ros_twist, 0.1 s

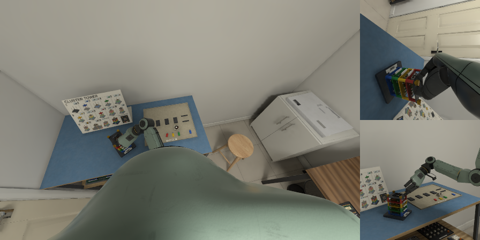R 499 300 156, 50 53 -69, -73 68 0, 11, tips 19 34 148, 20 78 150, 8 52 89, -14 49 80. Base. Camera 97 -14 941, 52 -11 -85, -20 -98 0

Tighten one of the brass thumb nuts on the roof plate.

twist: {linear: {x: 0.000, y: 0.000, z: 0.000}, angular: {x: 0.00, y: 0.03, z: 0.35}}
gripper: {position: 0.011}
thumb: {thumb_x: 0.000, thumb_y: 0.000, thumb_z: 0.000}
index: {index_x: 0.000, index_y: 0.000, index_z: 0.000}
middle: {middle_x: 0.000, middle_y: 0.000, middle_z: 0.000}
ring: {ring_x: 0.000, ring_y: 0.000, ring_z: 0.000}
cmd_vel: {linear: {x: 0.000, y: 0.000}, angular: {z: 0.00}}
